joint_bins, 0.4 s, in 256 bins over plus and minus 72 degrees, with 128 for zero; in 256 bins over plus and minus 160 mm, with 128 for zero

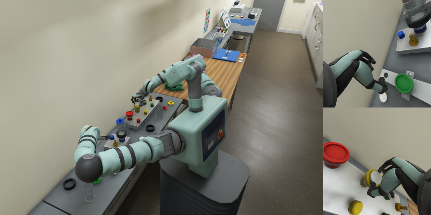R joints 109 60 -109 102 75 -54 94, 599 -166 892, 0 0 -100, 100 7 0, 20, tips 14 16 91, 14 61 92, 5 38 53. L joints 71 100 -69 124 87 -46 44, 478 312 913, 0 0 -100, -93 37 0, 30, tips 13 -10 91, 13 -69 91, 5 -37 62. Torso joints 192. Base. Camera -326 794 1764, 49 -67 -56, -80 -60 2

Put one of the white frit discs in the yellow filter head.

128 128 128 128 128 128 128 96 126 123 128 127 134 128 128 128 130 128 128 128 128 128 128 128 94 128 128 128 128 128 128 128 128 128 128 128 128 128
